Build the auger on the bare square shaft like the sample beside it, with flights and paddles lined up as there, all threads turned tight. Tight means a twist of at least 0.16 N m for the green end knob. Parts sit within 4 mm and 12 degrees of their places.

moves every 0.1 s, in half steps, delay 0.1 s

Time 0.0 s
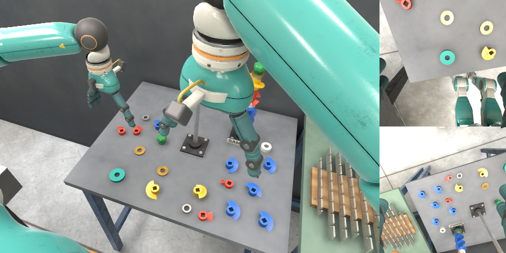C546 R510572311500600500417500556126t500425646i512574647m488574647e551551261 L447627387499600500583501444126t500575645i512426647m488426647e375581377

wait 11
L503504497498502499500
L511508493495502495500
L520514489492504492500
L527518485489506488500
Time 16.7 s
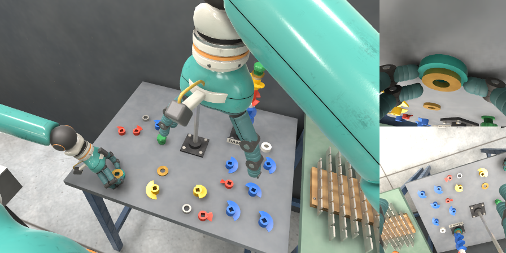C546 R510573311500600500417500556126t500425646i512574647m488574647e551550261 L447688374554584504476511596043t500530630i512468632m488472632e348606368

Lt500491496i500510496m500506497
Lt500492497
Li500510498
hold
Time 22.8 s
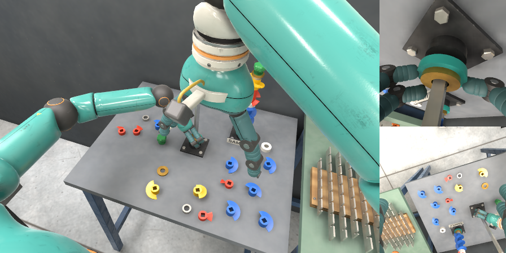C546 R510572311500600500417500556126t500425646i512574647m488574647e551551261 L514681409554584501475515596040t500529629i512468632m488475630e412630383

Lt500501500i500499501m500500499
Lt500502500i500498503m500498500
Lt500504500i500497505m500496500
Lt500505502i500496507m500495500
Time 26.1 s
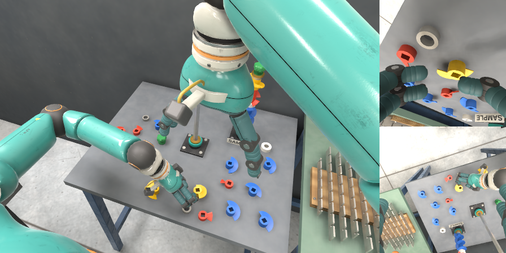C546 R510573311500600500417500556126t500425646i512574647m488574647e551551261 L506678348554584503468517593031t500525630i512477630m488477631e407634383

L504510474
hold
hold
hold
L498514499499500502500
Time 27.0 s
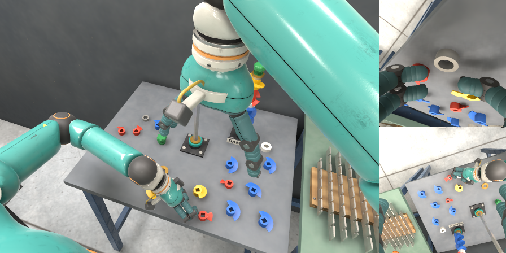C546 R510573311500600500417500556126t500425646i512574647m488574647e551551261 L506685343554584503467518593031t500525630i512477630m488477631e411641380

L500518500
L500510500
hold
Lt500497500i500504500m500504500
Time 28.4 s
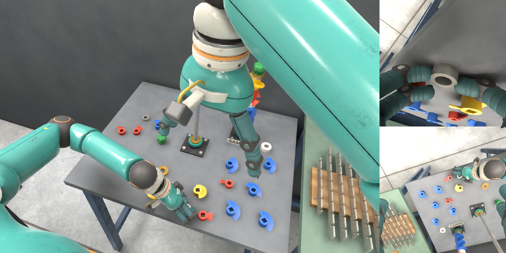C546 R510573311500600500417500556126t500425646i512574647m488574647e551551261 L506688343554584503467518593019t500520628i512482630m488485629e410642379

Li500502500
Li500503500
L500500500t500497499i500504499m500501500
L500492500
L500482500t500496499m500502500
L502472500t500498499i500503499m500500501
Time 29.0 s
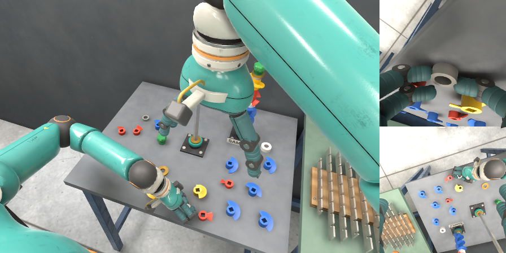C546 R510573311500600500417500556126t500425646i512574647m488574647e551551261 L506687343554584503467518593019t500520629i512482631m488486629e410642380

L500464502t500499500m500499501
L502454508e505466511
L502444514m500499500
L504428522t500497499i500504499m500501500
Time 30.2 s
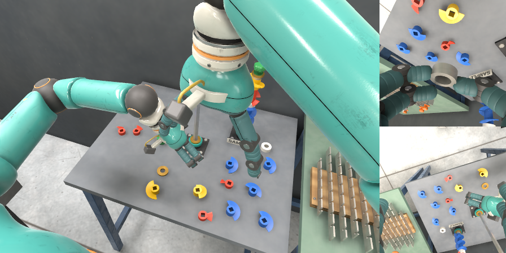C546 R510573311500600500417500556126t500425646i512574647m488574647e551551261 L508638360554584503467518593018t500520629i512482631m488487630e411613386

L505404552
L506404556
L507408558e511446493
L508412564
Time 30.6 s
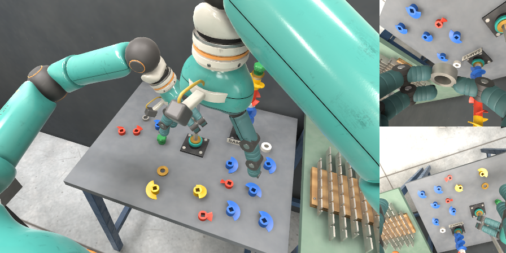C546 R510572311500600500417500556126t500425646i512574647m488574647e551551261 L510617372554584503467518593018t500520629i512482631m488487630e412602385

L509418574
L509436582
L511456590500500500500i500505498
L510484596t500497499
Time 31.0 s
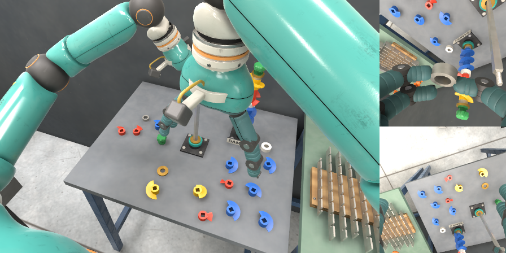C546 R510573311500600500417500556126t500425646i512574647m488574647e551550261 L512601388553584503467518593018t500520629i512482631m488487630e417593383

L511506592500498500500
L509518574
L505516552t500496498i500506497m500501499
L503510526t500497499i500505498
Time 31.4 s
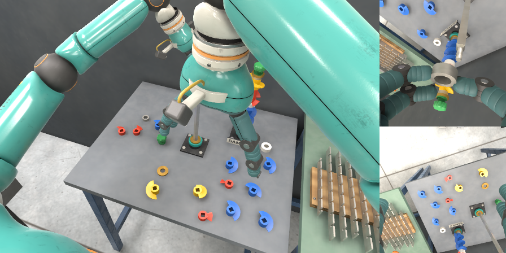C546 R510573311500600500417500556126t500425646i512574647m488574647e551550261 L514602406553585502467518592018t500520629i512482631m488487630e423591381

Lt500498499m500499500
L500500500m500499500
hold
L500502500
L500514500
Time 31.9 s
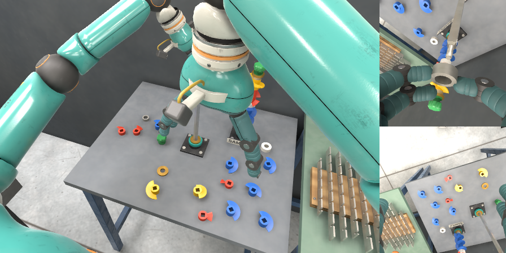C546 R510572311500600500417500556126t500425646i512574647m488574647e551550261 L514603408553585503466518592018t500520629i512482631m488487629e423592381

L500526502
L499536502
L498540500
L500542500
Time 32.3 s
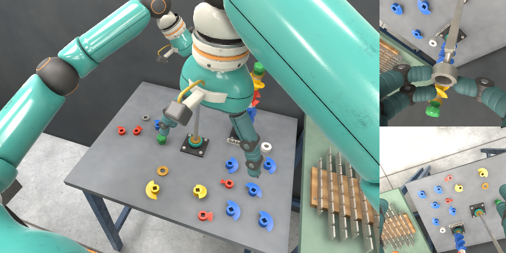C546 R510573311500600500417500556126t500425646i512574647m488574647e551550261 L514608408553585503466518592018t500520629i512482631m488487629e422595382

L500542500e483520506
L500548500
L500558500
L500578500
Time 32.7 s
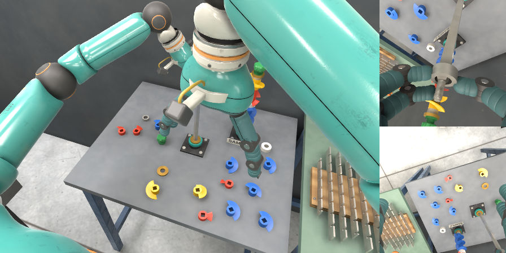C546 R510573311500600500417500556126t500425646i512574647m488574647e551551261 L514617408553585503466518592018t500520629i512482631m488487629e419600383

L498594500
L500602500
L500602500
L500604498e482550501
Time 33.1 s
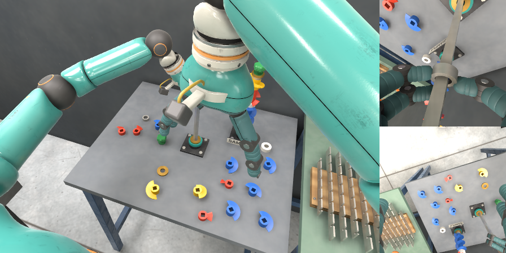C546 R510572311500600500417500556126t500425646i512574647m488574647e551551261 L514636409553585503466518592018t500520629i512482631m488487629e415611385

L500604498e483548498
L500604500e486550495
L500602500500500498500e492550494
L500594500
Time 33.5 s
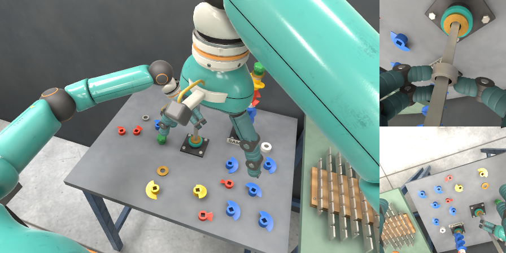C546 R510572311500600500417500556126t500425646i512574647m488574647e551551261 L514659408553584503466518592018t500520629i512482631m488487629e412622385

L500578500
L500556498
L500534500i500503499
L500516500t500499500i500501500
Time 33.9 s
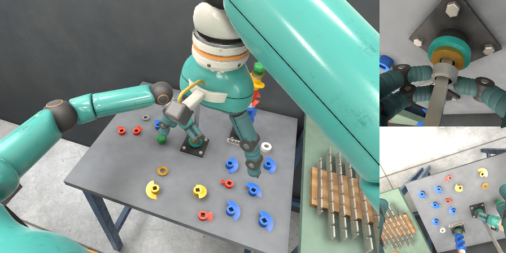C546 R510573311500600500417500556126t500425646i512574647m488574647e551550261 L514676408554584503466518592018t500520629i512482631m488487629e411630383

Lt500501500i500499500m500499500
Lt500502500i500498500m500498500
L498500500t500504500i500497500m500496500
Lt500505500i500496500m500495500
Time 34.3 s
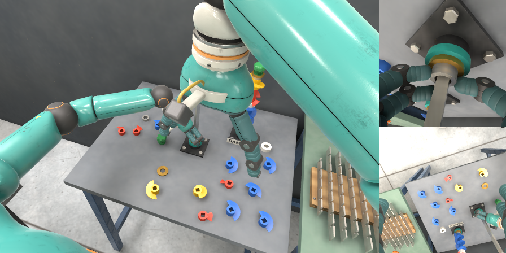C546 R510572311500600500417500556126t500425646i512574647m488574647e551550261 L514678408554584503466518592021t500521630i512481632m488486629e411631383

Li500495500m500492501
Li500497499m500493501
hold
hold
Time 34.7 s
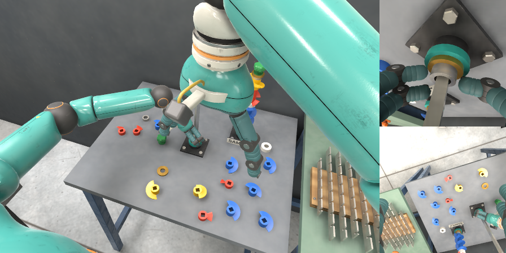C546 R510572311500600500417500556126t500425646i512574647m488574647e551550261 L514678408554584503466518592031t500525629i512476631m488478630e411631383

hold
hold
R511516512504504499500t500504500i500496500m500496500 L495490497t500499500m500499500
R523536525506506499500t500512500i500488500m500488500 L488480495
R537558538510510498500 L476470488
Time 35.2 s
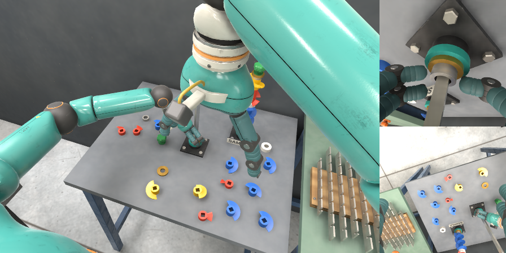C546 R511575313501600502418500558126t500428646i512571647m488571647e552552261 L513677408554584503466518592032t500526630i512476631m488476630e410630383

R546572550514514497500t500510499i500490499m500490499 L464462480
R551580555516514496500t500507499i500489499m500489499 L443454471
R551582555515514494500t500506500i500489500m500489500e527534493 L429452466
R551582555515516494500t500506500i500488500m500488500e524532496 L428458469500502502500
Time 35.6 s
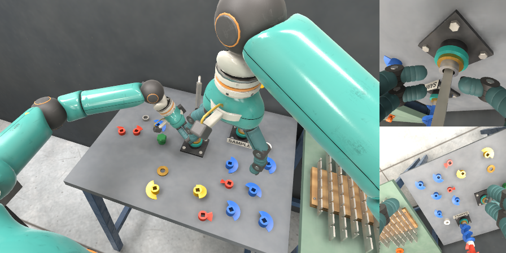C546 R520588322504599510423497564100t500440645i512558647m488558647e558558261 L506669404554584504466518592032t500525630i512476631m488476630e401628385

R551582553515516494500t500506500i500487500m500487500e523534500 L432464476
R551582555515514494500t500508500i500488500m500488500e522536505 L426458486498504500500
R551584555513514493500t500508500i500488500m500488500e518534508 L413452491498506500500
R549582556515514492500t500509500i500488500m500488500e516534513 L408442495499506502500
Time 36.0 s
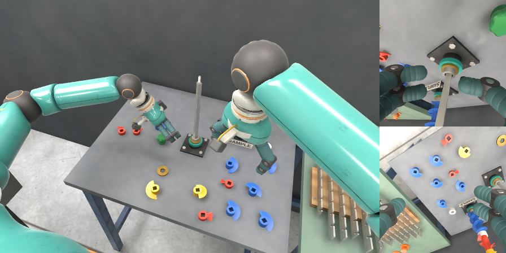C546 R533608336511597520432492573075t500449645i512541646m488541646e564567261 L488659399554584503468518593032t500525630i512476631m488476630e381620384

R549584554515514492500t500509500i500488500m500488500e512532515 L408438495499506502500
R551584553515516492500t500509500i500488500m500488500 L410436496499506502500
R549584556514516490500t500510500i500495500m500495500 L411434498499506502500e428442467
R549584556512516491500t500512500i500495500m500495500 L411434500499506502500e430436460
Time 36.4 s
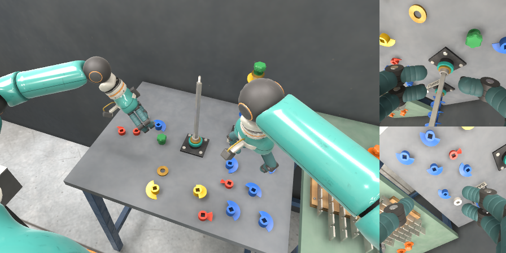C546 R544626347519594528440489579050t500460646i512527647m488527647e566575265 L468645398553585500471517594032t500525630i512476631m488476630e364608378

R549584556512514491500t500512500i500497500m500497500 L413432499500506502500
R551582555514514490500t500505500i500499500m500499500 L413434498499506502500
R551582555514516488500t500503499i500495499m500495499 L410438496499506502500
R552582557512516489500t500503500i500499500m500499500 L406442497498506500500
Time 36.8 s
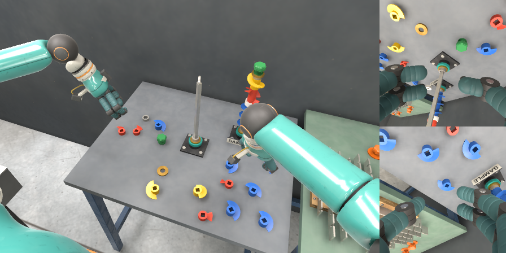C546 R554642358528590533446487583037t500471646i512524647m488524647e567581271 L451633398552586499475517595032t500525630i512476631m488476630e353598370

R550580559512514489500t500503500i500499500m500499500e489542546 L402450496498506500500
R552578559512514489500t500506499i500497499m500497499e487544545 L398460497500506502500
R555576560512516489500t500501500i500500501m500500501e480550551 L396468496500506502500e480454447
R557574562510516489500t500503500i500498500m500498500e475554554 L395482494498506500500e475444420
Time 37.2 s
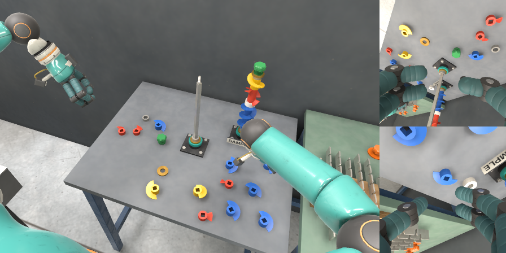C546 R565659370539585536454484588031t500474645i512522646m488522646e565591281 L430622398551586497478516596032t500525630i512476631m488476630e342581353

R554564565509514487500t500500501i500502501m500502501 L396492496500506498500
R543546549508510490500 L418498494500504502500
R532528535506508492500 L447500495
R518510520i500501500m500501500 L473502499
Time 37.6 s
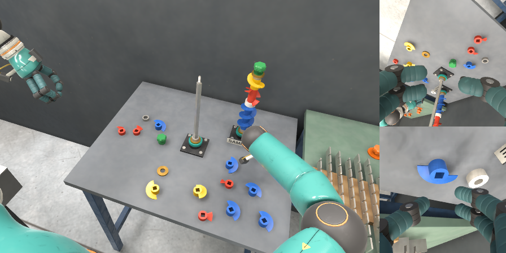C546 R577673382549579536462482591030t500476646i512522647m488522647e559602291 L409619397550586495482516597032t500525630i512476631m488476630e337572338

L492502500500502500500
hold
hold
R494504493502502500500
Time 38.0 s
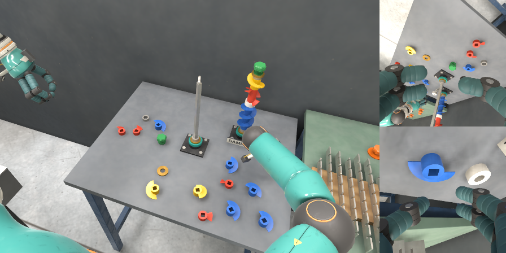C546 R579674384551578536463482591031t500475646i512523647m488523647e558604293 L405620397550586495483516597032t500525630i512476631m488476630e336571337

R488510486502504501500
R491516490
R497520497
R498528500
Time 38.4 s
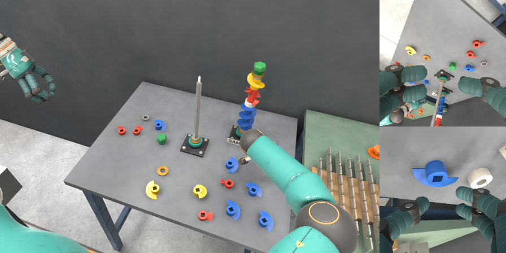C546 R578676382551578536465480592031t500475646i512523647m488523647e559605292 L405620397550586495483516597032t500525630i512476631m488476630e336571337

R500530500
R500526500
R500518500
R500510500
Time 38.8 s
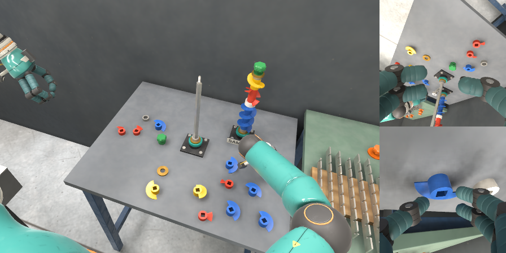C546 R578682382551578536465480592031t500475646i512523647m488523647e558608293 L406620397550587495483516597032t500525630i512476631m488476630e336572337

hold
hold
Rt500506500i500494500m500494500
hold
Rt500506500i500494500m500494500
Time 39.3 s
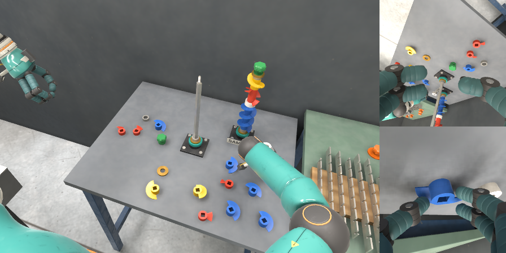C546 R578683382551578536465480592029t500477646i512522647m488522647e558609293 L406620397550587495483516597032t500525630i512476631m488476630e336572337

Rt500503499i500498499m500498499
Rt500506498i500495498m500497499
Rt500508496i500492497m500496498
hold
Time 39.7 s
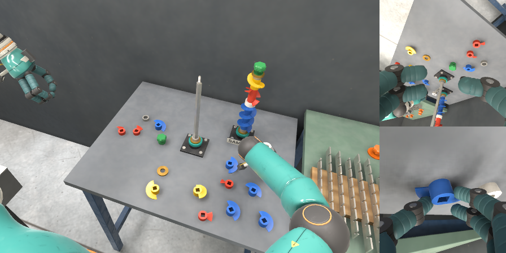C546 R578683382551578536465480592021t500480646i512520647m488517646e558609293 L406620397550587495483516597032t500525630i512476631m488476630e336572337

Rt500508497i500490497m500496499
hold
Rt500507498
Ri500489497
R500494500
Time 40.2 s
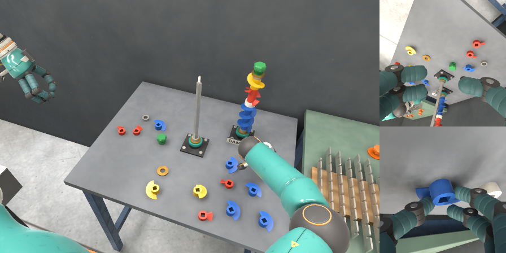C546 R578683382551578536465480592017t500482645i512521647m488512645e558609293 L406620397550587495483516597032t500525630i512476631m488476630e336572337

R500484500
R498466500e501474498
R497450497500498500500e505466495
R489430490500494500500e513456480 L498500500
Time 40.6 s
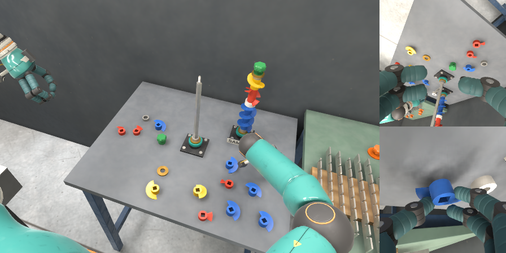C546 R577678383551578537465480591017t500482645i512520647m488512645e558606293 L406620397550587494483516597032t500525630i512476631m488476630e336572337

R476412479500492500500e517444471
R462402473500490502500e518436464 L500500500
R455400470500488502500e515438461
R450406467499488502500e510442465
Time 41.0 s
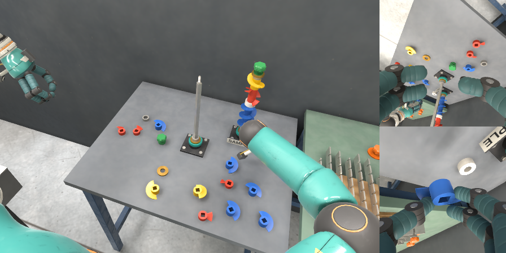C546 R571659378548578540459479589017t500482645i512520647m488512645e562595287 L405620397550586495483516597032t500525630i512476631m488476630e336571337

R445406471499490502500
R440408474500490502500
R439408478500488502500
R435410481500488502500
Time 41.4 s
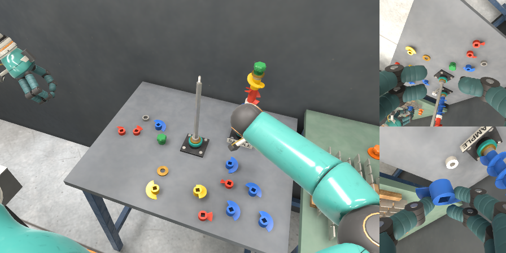C546 R559639372544578545452478585017t500482645i512520647m488512645e563583280 L405620397550586494483516597032t500525630i512476631m488476630e336572337

R433410488500488502500e480450495
R429414496498488500500
R427414504498490500500
R427418514500490502500
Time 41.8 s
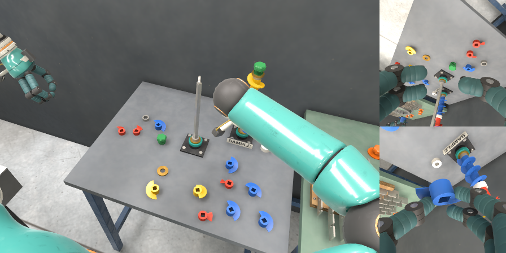C546 R544620371539579548445478580017t500482645i512520647m488512645e559573278 L405620397550587495483516597032t500525630i512476631m488476630e336572337

R426420527500488502500
R427428539500488502500e446466539
R427434554500488502500
R433444569500488502500
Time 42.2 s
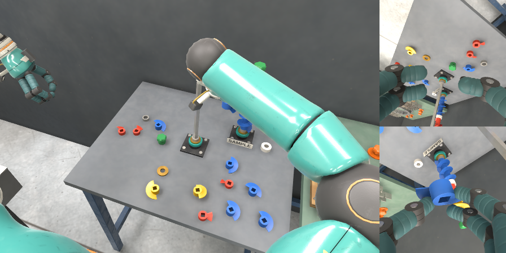C546 R528603378534579551439477576017t500482645i512520647m488512645e550566284 L405620397550587495483516597032t500525630i512476631m488476630e336571337

R439458584500488502500
R448474594502490501500
R459490597502490501500
R472504586502490501500
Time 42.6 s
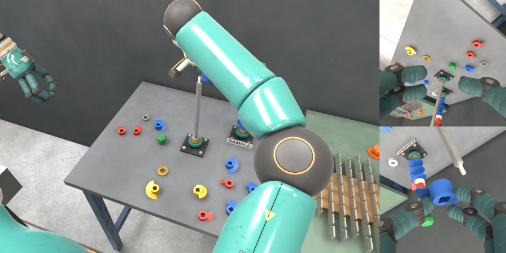C546 R516595396528580554433477570017t500482645i512520647m488512645e534565298 L405620397550587495483516597032t500525630i512476631m488476630e336571337

R485516562
R496516534502496500500
R501510512t500506499i500488496
R500502502
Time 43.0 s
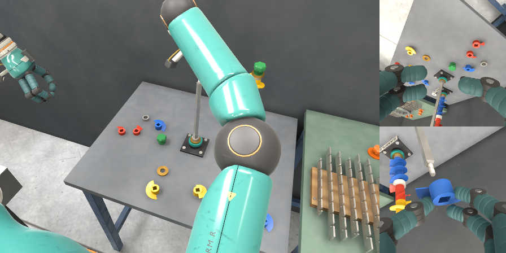C546 R513598408525580555430476567017t500482645i512520647m488512645e522571308 L405620397550587495483516597032t500525630i512476631m488476630e336571337

R500500500502500500500
hold
hold
R501514498500512498500e492498500
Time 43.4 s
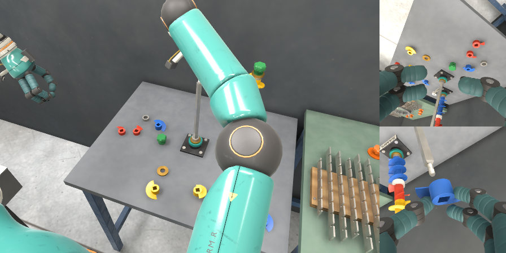C546 R513598408526579556430476567017t500481646i512520647m488512645e523571307 L405620397550587495483516597032t500525630i512476631m488476630e336571337

R503530495501522496500e488498503
R501538496501516498500
R501538498500506500500
R504540499
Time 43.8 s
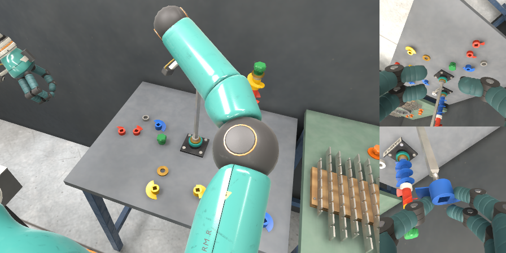C546 R513604407532578553436476574017t500481646i512520647m488512645e522571308 L405620397550586495483516597032t500525630i512476631m488476630e336571337

R500542500
R498548500
R500556500
R500570500e516524504
